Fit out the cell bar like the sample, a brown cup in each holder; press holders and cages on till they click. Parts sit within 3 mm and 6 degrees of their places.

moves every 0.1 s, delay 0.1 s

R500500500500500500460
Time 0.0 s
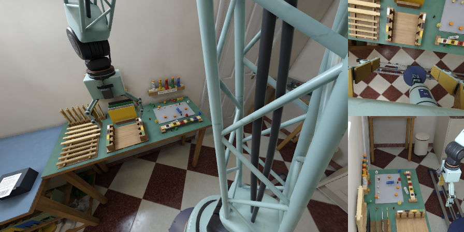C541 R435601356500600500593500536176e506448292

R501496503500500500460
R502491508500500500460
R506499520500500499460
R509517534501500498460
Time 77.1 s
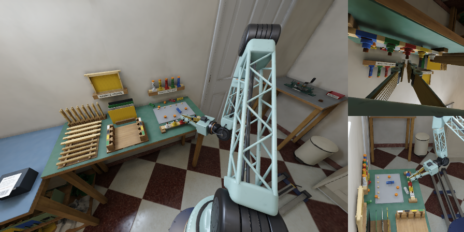C541 R521656423430526567431500428002e588522392

R498498502486500485500
R498498501486500484500
R498497501485500484500
R498497501484501483500
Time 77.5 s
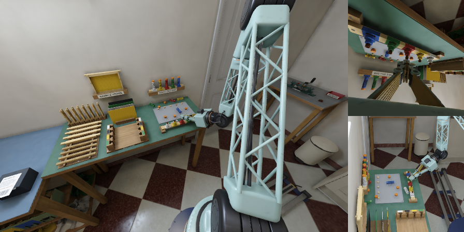C541 R520655424439554557431499427000e571490373

R498498502483501481500
R498498501483500480500
R499498502486500483500
R499499502489501487500
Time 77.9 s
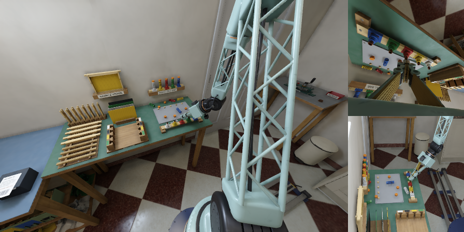C541 R519654425453577544431499427000e557476360

R499500501491501490500
R498500500492500491500
R499500501493500491500
R499501501493500492500
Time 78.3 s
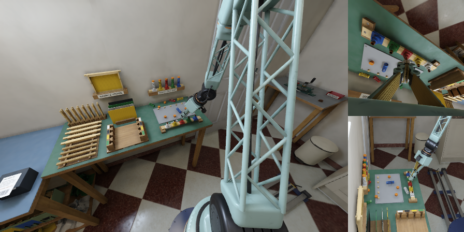C541 R519654425464587533431499428000e548471353

R499501501494500493500
R499500501495500494500
R499500500495500494500
R500501500495501494500
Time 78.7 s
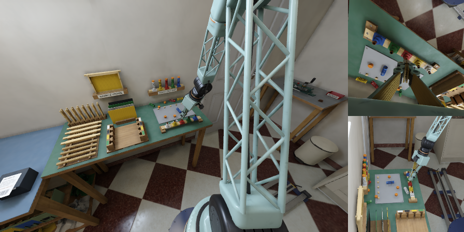C541 R518654425473593525431500428000e543469352

R499501500495501495500
R499501500495500495500
R499501500495500495500
R499501501495500494500
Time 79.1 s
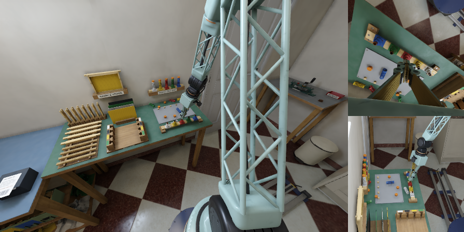C541 R518654426480596518431499428000e539470352

R500501500494500493500
R500502500493500492500
R500502500493500492500
R500502501493500492500
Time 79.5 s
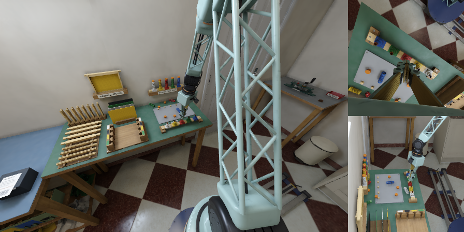C541 R518655426490599509431499428000e534471354

R500501501493500491500
R500505501494500493500
R500511500
R500514500
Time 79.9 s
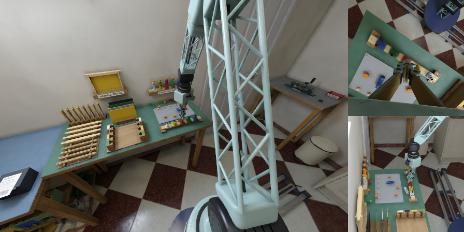C541 R518656426499600500431500428000e529475358

R500515499
R500516499
R500501501
hold
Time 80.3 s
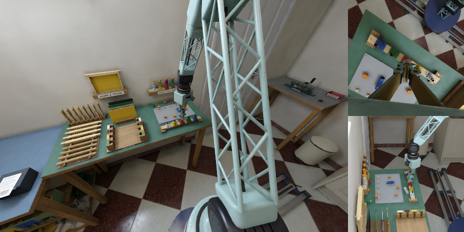C541 R518657426500600500431500428000e528476359

hold
hold
hold
R499492500
R495483501499501499500
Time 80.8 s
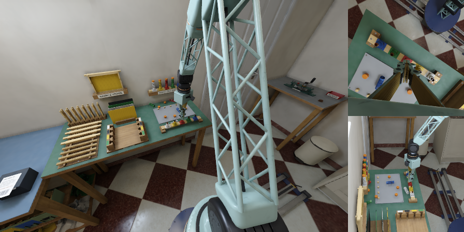C541 R518657427500600500431500428000e528476359

R481483507496504497500
R467493515494508495540
R461508517492509493540
R465517514492509492540
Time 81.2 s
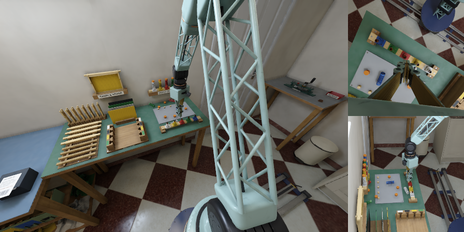C541 R508652431504600494425499434000e519480362

R475525510493508494540
R485527505495506496540
R494521501498503498540
R498515499500501500539
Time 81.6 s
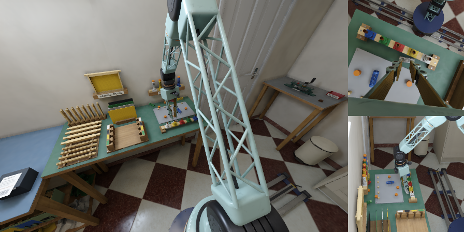C541 R499660434512598483419500441036e511491372

R500507499
hold
hold
hold
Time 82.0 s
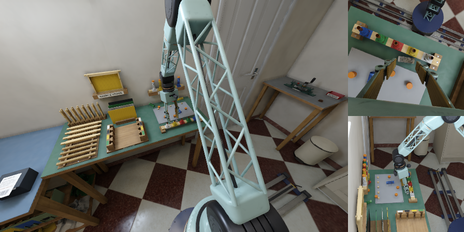C541 R499665434512598483418500442075e510493374

R501507499
R502514497500501500500
R502517497
R502515497
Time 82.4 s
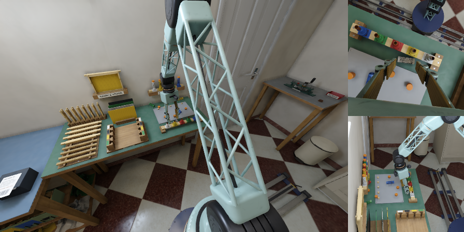C541 R499668433512598483418500443075e510494375

R502511498
R501507499501500500486
R500503500
hold
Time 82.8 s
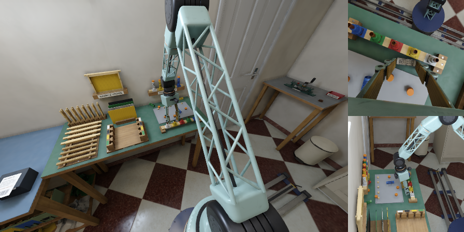C541 R500673432512598483418500443075e510497377

hold
hold
hold
R500499501500500500491
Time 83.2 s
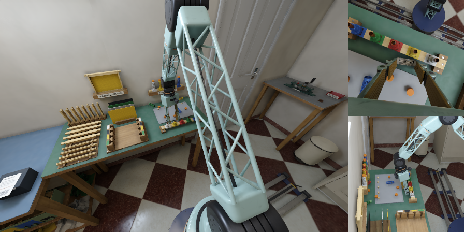C541 R500673433512598483418500443067e510497377

R498491505
R495482512500498501500
R492470521503492505500
R489463528505486509500
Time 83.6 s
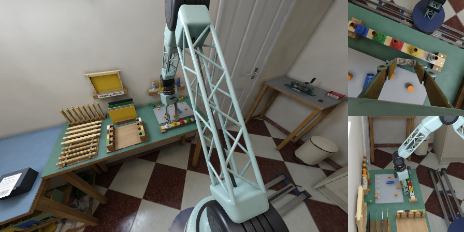C541 R499669435512598483419500442067e510496376

R487467538508481513500
R484481548510478515500
R484495552511478514500
R486506548512480513500
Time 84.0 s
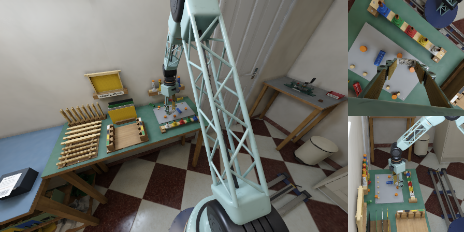C541 R493656454497600496441495419067e516492374

R490518534511485510500
R495525519509491507500
R498525508506495504500
R500519502
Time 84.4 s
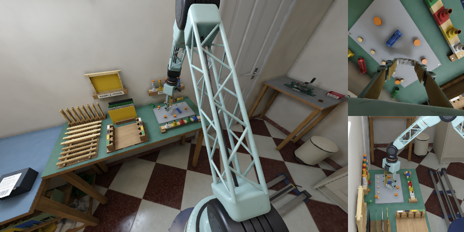C541 R489663467485599506458499409067e519497380

R500514499
R500511499
R500508500
R500505500
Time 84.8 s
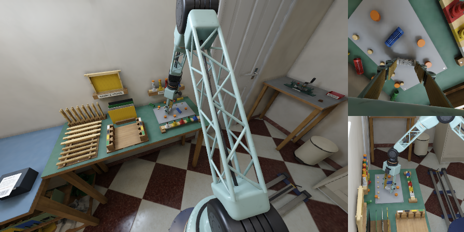C541 R489669467484598508459500409067e518499381

R500503500
hold
hold
R500500499500500500510
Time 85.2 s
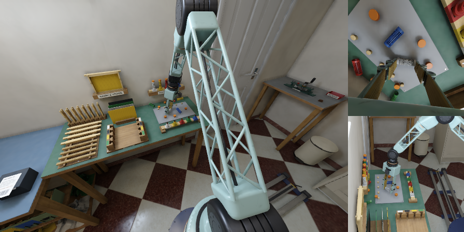C541 R489670467484598508459500409067e518500382

hold
R500500500
hold
R500495500500498500500
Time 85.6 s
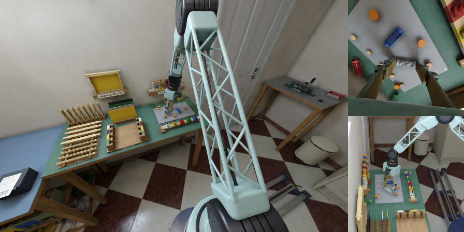C541 R489670467484598508459500409077e518500382

R501487499501493499500
R502482499502482497500
R501485500503467494500
R501490501503458493500
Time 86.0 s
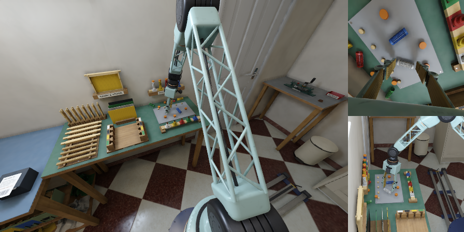C541 R490664467485599507478504403077e519497380

R501491500502455493500
R502490500502455493461
R501491500501455493500
R501492501500454494500
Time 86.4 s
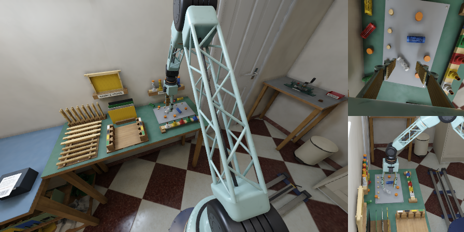C541 R490660466493600503552506415074e516497378

R501496501500454495500
R501503500500462496500
R500509499499475497500
R500510500499488498500
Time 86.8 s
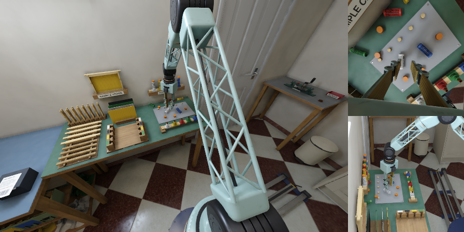C541 R490660467499600500590501456038e513499380

R500505501500496499500
hold
R500499500
hold
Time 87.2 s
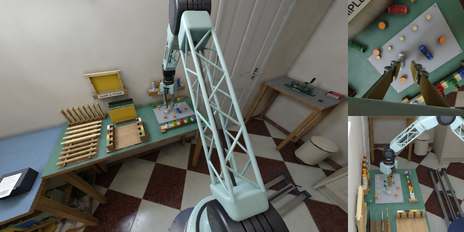C541 R490661467499600500591500459038e513500380

hold
R500489500
R498481501
R490488504
